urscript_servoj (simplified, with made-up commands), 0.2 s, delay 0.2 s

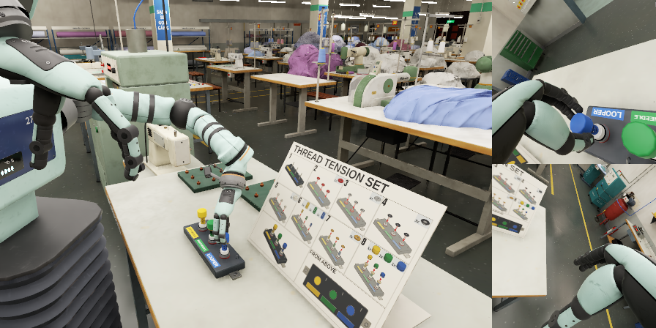R joints 105 95 -65 111 -117 98 -166, 467 -310 1225, 0 0 -100, 100 0 0, 81, tips 13 -10 103, 18 89 104, 3 90 105. L joints 70 49 -70 86 126 -62 -37, 503 89 882, 0 -3 -100, 3 100 -3, 28, tips 13 -19 104, 20 -60 105, 5 -60 105. Torso joints 252. Base. Camera 664 -575 1336, -14 92 -37, 99 15 -1
right: servoj([1.8394, 1.6511, -1.1356, 1.9432, -2.0370, 1.7134, -2.8998])
right: rq_move(0)
right: set_thumb([0.013, -0.010, 0.103])
right: set_index([0.018, 0.089, 0.104])
right: set_middle([0.003, 0.090, 0.105])
left: servoj([1.2258, 0.8560, -1.2187, 1.4986, 2.1951, -1.0889, -0.6435])
left: rq_move(165)
left: set_thumb([0.013, -0.019, 0.104])
left: set_index([0.020, -0.060, 0.105])
left: set_middle([0.005, -0.060, 0.105])
set_torso([0.252])
set_base([0.000, 0.000, 0.0000])

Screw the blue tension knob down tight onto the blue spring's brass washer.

left: servoj([1.2325, 0.8932, -1.2511, 1.5715, 2.0737, -0.9703, -0.4840])
left: set_middle([0.005, -0.061, 0.105])
set_base([0.000, 0.000, 0.0007])
